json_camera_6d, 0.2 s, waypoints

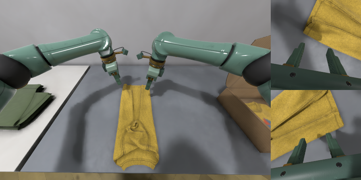R 72 -31 495, -17 69 71, 28 -65 70, 47. L -97 -62 522, 21 67 71, 22 68 -70, 52. Base. Head 0 45. Camera 424, 0 -71 -71
{"right": {"position": [0.072, -0.031, 0.495], "rotation": [-0.945, -0.317, 0.085, 0.282, -0.655, 0.701], "gripper": 0.047}, "left": {"position": [-0.097, -0.062, 0.522], "rotation": [0.952, -0.305, 0.007, 0.222, 0.680, -0.699], "gripper": 0.052}, "base": [0.000, 0.000, 0.000], "head": [-0.001, 0.786]}

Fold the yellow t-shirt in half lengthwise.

{"right": {"position": [0.075, -0.044, 0.515], "rotation": [-0.971, -0.234, -0.053, 0.128, -0.691, 0.712], "gripper": 0.050}, "left": {"position": [-0.088, -0.061, 0.526], "rotation": [0.967, -0.239, -0.087, 0.110, 0.703, -0.703], "gripper": 0.049}, "base": [0.000, 0.000, 0.000], "head": [0.000, 0.785]}
